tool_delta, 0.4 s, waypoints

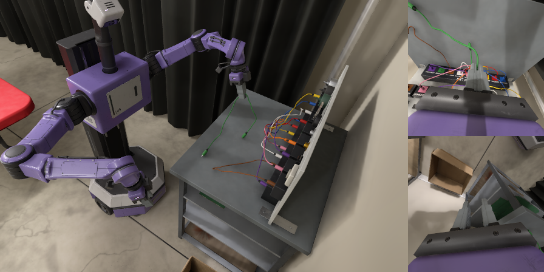R -137 843 470, 29 96 6, -19 0 98, 27. L 230 661 905, 30 93 -19, 54 0 84, 3. Base. Camera 1674, 6 72 69, 100 -8 0

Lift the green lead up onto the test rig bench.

R500500500500500500500 L545636631500506500498 B500500500
